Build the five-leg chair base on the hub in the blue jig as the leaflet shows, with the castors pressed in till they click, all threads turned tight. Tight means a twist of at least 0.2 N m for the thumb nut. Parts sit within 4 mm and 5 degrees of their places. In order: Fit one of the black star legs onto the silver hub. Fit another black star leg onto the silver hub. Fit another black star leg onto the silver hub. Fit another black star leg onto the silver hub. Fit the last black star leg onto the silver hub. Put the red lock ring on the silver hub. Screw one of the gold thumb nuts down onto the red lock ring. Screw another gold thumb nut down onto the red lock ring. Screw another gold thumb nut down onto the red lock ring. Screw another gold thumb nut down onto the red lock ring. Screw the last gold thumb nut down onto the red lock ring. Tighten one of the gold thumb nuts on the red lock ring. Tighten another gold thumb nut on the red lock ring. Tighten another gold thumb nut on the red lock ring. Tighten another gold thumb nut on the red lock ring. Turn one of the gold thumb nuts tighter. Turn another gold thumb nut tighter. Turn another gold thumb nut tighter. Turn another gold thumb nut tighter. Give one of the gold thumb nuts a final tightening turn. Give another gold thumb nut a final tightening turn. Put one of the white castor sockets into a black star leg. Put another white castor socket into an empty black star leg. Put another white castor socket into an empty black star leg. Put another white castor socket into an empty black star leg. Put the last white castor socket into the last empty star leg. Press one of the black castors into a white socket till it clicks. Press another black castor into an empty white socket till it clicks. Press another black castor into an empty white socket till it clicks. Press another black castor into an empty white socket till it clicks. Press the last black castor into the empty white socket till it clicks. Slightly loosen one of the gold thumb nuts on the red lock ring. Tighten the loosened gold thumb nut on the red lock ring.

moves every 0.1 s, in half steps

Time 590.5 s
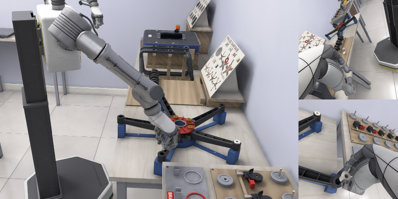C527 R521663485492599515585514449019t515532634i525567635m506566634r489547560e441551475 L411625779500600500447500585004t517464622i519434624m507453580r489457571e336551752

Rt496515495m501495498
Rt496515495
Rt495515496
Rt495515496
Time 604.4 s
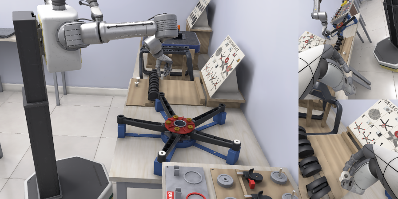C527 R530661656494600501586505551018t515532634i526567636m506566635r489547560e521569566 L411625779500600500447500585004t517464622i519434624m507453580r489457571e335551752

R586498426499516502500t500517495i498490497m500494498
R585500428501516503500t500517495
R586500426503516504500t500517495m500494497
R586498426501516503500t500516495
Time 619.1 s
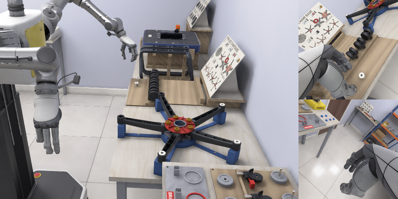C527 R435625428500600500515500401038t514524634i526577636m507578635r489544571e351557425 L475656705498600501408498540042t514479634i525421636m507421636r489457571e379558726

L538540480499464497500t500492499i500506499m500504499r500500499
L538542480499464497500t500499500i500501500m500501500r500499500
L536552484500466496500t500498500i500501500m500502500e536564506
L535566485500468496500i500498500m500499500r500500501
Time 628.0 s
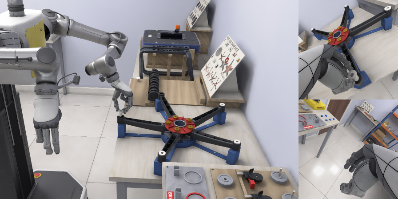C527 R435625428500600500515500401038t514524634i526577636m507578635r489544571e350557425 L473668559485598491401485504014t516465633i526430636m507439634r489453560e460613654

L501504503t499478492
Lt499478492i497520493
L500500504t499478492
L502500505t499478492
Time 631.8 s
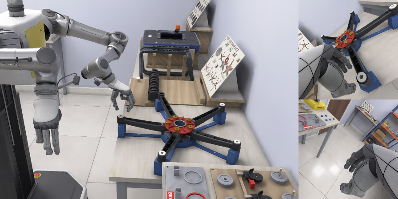C527 R435625428500600500515500401038t514524634i526577636m507578635r489544571e350557425 L475668565500600500400500503038t514475634i526421635m507422635r489457569e460613653

L530494594m500500501r500500503e482472591
L534498603i500501500e473474599
L536500604e467474598
L534498603
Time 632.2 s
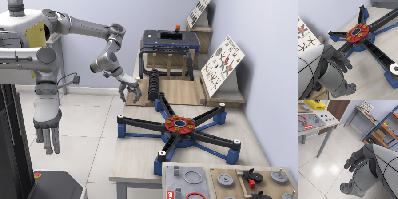C527 R435625428500600500515500401038t514524634i526577636m507578635r489544571e350557425 L483668586500600499400500503038t514476634i526422635m507422636r489457571e455607674

L532498604
L529498605e452466588
L525500608
L523498608
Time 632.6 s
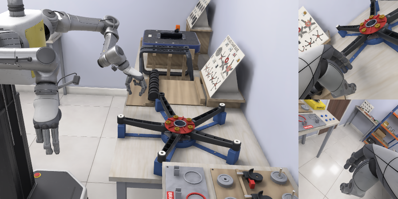C527 R435625428500600500515500401038t514524634i526577636m507578635r489544571e350557425 L489667609500600499400500503038t514476634i526422635m507422636r489457571e444600693

L518498608
L515500609e439464565
L514498608e437460561
L509498608e435462556
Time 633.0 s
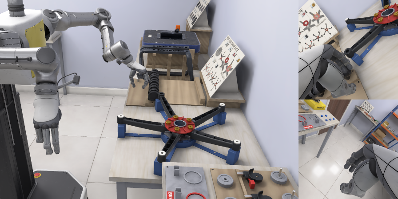C527 R435625428500600500515500401038t514524634i526577636m507578635r489544571e350557425 L493667632500600499400500503038t514476634i526422635m507422636r489457571e430593708

L505498610e434464550
L501500610e435464544
L497500610
L495498609
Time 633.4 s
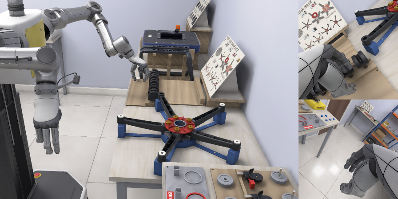C527 R435625428500600500515500401038t514524634i526577636m507578635r489544571e350557425 L493668655500600499400500503038t514476634i526422635m507422636r489457571e415584718

L493498608
L494498611
L492498610
L493498608
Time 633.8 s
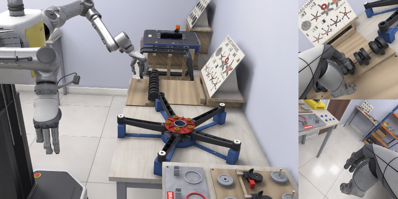C527 R435625428500600500515500401038t514524634i526577636m507578635r489544571e351557425 L492667679500600499400500503038t514476634i526422635m507422636r489457571e402577724

L493498608
L492500610
L492500610
L493500608
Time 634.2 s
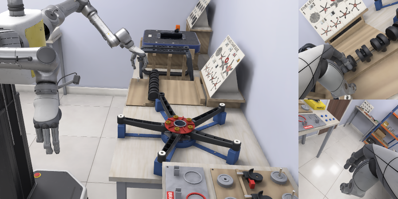C527 R435625428500600500515500401038t514524634i526577636m507578635r489544571e351557425 L490668702500600499400500503038t514476634i526422635m507422636r489457571e393572726

L494510597e494484499
L495528584
L494546561
L495558534
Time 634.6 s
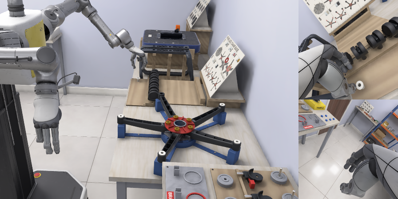C527 R435625428500600500515500401038t514524634i526577636m507578635r489544571e351557425 L489675718500600499400500503038t514476634i526422635m507422636r489457571e393572726

L497554514
L498542504
L497524501
L498510499
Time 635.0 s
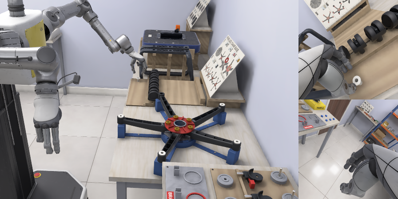C527 R435625428500600500515500401038t514524634i526577636m507578635r489544571e351557425 L489683720500600499400500503038t514476634i526422635m507422636r489457571e395579726

hold
L498498499
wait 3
L499498497
hold
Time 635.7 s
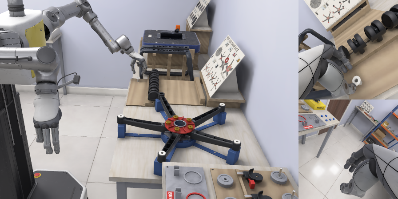C527 R435625428500600500515500401038t514524634i526577636m507578635r489544571e351557425 L489683719500600499400500503038t514476634i526422635m507422636r489457571e395580726

hold
hold
L497514501502500501500
L498528504
L498534504
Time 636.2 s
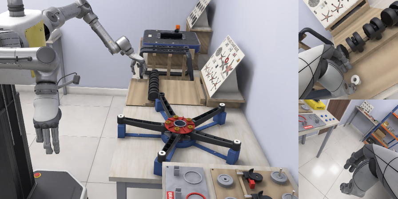C527 R435625428500600500515500401038t514524634i526577636m507578635r489544571e351557425 L489687719499600500400499503038t514476634i526422635m507422636r489457571e396582726

L498530504
L498526499501500498500
L498520499
L497512501
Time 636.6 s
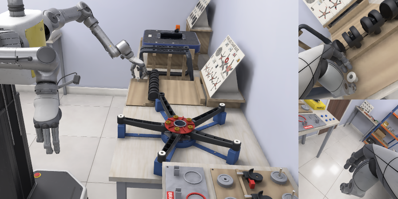C527 R435625428500600500515500401038t514524634i526577636m507578635r489544571e351557425 L490692720499600500400499503038t514476634i526422635m507422636r489457571e396588726

L497504501
hold
L498498499
Li500501500m500502499
Lt501497500i500504500m500506499
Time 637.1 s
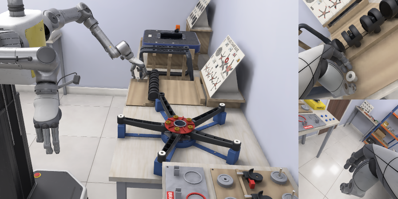C527 R435625428500600500515500401038t514524634i526577636m507578635r489544571e351557425 L490693720500600500400500503037t514476634i526422635m507422635r489457571e396589726

Lm500505500
Li500504500m500504500
Lt500497500i500504500m500504500
Li500504500m500505500
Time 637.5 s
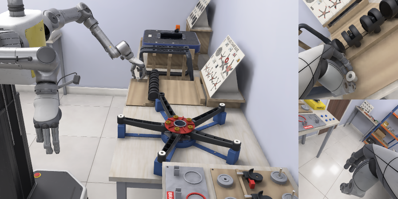C527 R435625428500600500515500401038t514524634i526577636m507578635r489544571e351557425 L490693720500600500400500503029t515473634i526427635m507428635r489457571e396589726

Lt500497500i500504500
Lt500497500i500504500m500504500
Li500504500m500505500
Lt500501500i500505500m500505500
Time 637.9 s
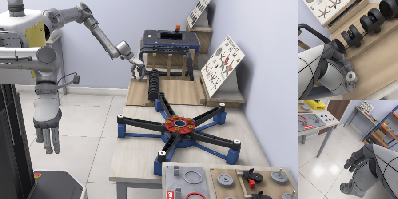C527 R435625428500600500515500401038t514524634i526577636m507578635r489544571e351557425 L490693720500600500400500503022t515470634i526432635m507433635r489457571e396589726

Lt500497499i500502499m500501499
Lt501486496i499505498m500504497r500500498
Lt503475493i498508497m500507496r500500497
Lt502474492i498511497m500510496r500500497
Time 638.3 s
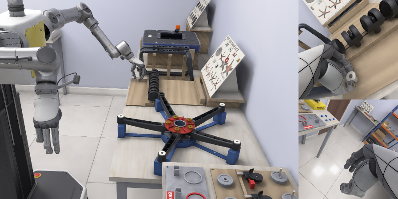C527 R435625428500600500515500401038t514524634i526577636m507578635r489544571e351557425 L490693720500600500400500503019t516468633i526432635m507435634r489457570e396589726

L498494499t502477493i498512496r500500497
L498476499t502478492i498514495m499511495r500500497
L498454499t502478493r500500497
L498428499t502478492r500500497
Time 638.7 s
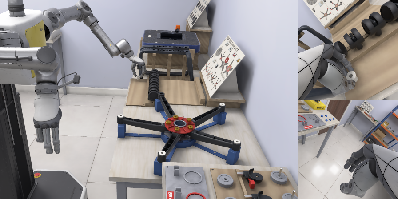C527 R435625428500600500515500401038t514524634i526577636m507578635r489544571e351557425 L490689720500600500400500503017t516467633i526432635m506435634r489457566e395585726

L498410499t502478493m500510496r500499497
L499402497t502477492r500499497
L500406491t502477492r500499497
L510420465499500502500t502477492r500499498
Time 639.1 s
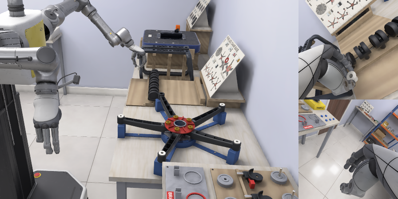C527 R435625428500600500515500401038t514524634i526577636m507578635r489544571e351557425 L490669719500600501400500503017t516467634i526433635m507435635r489455562e392569726

L521440436498500504500t502477492
L531466414497500505500t502477492r500498499e535492490
L538488402497500505500t502477492
L540498399497500505500t502477492
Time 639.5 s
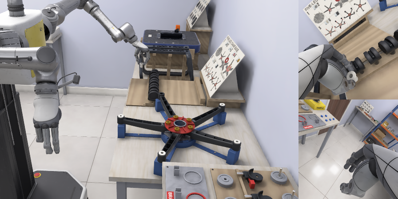C527 R435625428500600500515500401038t514524634i526577636m507578635r489544571e351557425 L495661705498600499400498503017t516467634i526433635m507435635r489454561e398567724

L537500399497500505500t502477492
L535498398497500505500t502477492
L535496398498502504500t502477492
L538496398498502504500t502477492
